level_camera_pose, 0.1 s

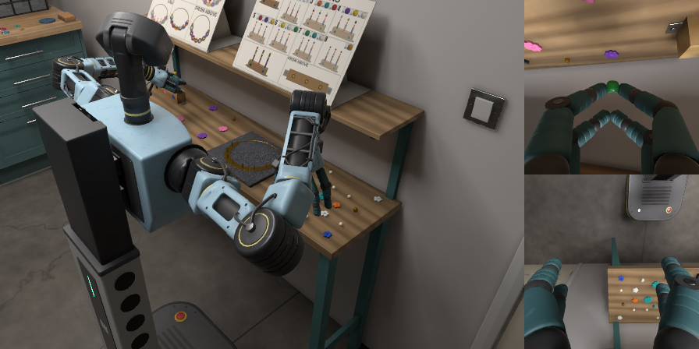R 94 635 811, 0 100 0, -67 0 74, 112, tips 19 -66 131, 19 66 131, -19 66 131, -19 -66 131. L -327 770 1689, 74 55 40, -48 0 88, 10, tips 18 14 131, 19 -12 131, -19 -9 129, -19 6 129. Base. Camera 1706, 0 58 81, 100 -1 0
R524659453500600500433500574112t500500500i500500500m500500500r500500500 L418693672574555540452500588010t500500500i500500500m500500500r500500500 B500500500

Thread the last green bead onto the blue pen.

L431684667577555532462500592000t500495498i500508497m500503499r500498499
